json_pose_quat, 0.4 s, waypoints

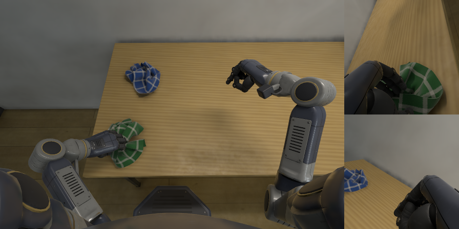R 481 -197 1034, 25 40 -88, 90 24 37, 0, tips 21 44 81, 18 48 125, 6 44 74, -10 40 66, -22 39 59. L 301 218 849, 19 1 -98, -46 88 -8, 32, tips 15 -23 124, 21 -71 125, 4 -71 125, -12 -71 122, -27 -73 109. Base. Head 0 60. Camera 98 -1 1479, 50 0 -87, 0 -100 0
{"right": {"position": [0.481, -0.197, 1.034], "rotation": [0.014, -0.566, -0.788, -0.242], "gripper": 0.000, "thumb": [0.021, 0.044, 0.081], "index": [0.018, 0.048, 0.125], "middle": [0.006, 0.044, 0.074], "ring": [-0.010, 0.040, 0.066], "little": [-0.022, 0.039, 0.059]}, "left": {"position": [0.301, 0.218, 0.849], "rotation": [0.092, -0.240, 0.966, -0.017], "gripper": 0.032, "thumb": [0.015, -0.023, 0.124], "index": [0.021, -0.071, 0.125], "middle": [0.004, -0.071, 0.125], "ring": [-0.012, -0.071, 0.122], "little": [-0.027, -0.073, 0.109]}, "base": [0.000, 0.000, 0.000], "head": [0.000, 1.050]}

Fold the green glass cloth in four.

{"right": {"thumb": [0.021, 0.045, 0.081], "index": [0.017, 0.047, 0.125], "middle": [0.006, 0.044, 0.075], "ring": [-0.010, 0.040, 0.067]}, "left": {"position": [0.300, 0.218, 0.842], "rotation": [0.092, -0.239, 0.966, -0.013], "gripper": 0.030, "thumb": [0.015, -0.026, 0.124], "index": [0.021, -0.069, 0.125], "middle": [0.004, -0.068, 0.125], "ring": [-0.012, -0.067, 0.122], "little": [-0.027, -0.069, 0.109]}, "head": [-0.001, 1.051]}
